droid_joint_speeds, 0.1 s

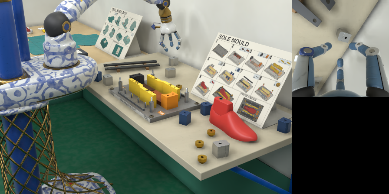R joints -26 60 -35 66 37 50 -8, 709 85 936, 24 1 -97, 97 -7 24, 51, tips 0 -34 147, 29 17 147, -29 17 147. Torso joints 590. Base. Camera -428 -1516 1487, 47 79 -40, 85 -52 -1

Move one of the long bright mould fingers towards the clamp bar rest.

[0.08, 0.27, 0.14, -0.36, -0.06, -0.02, -0.26, 0.64, 0.000, 0.000, 0.000, 0.000, 0.000, 0.000, 0.000, 0.000, 0.000, 0.000, 0.000, 0.000, 0.00]
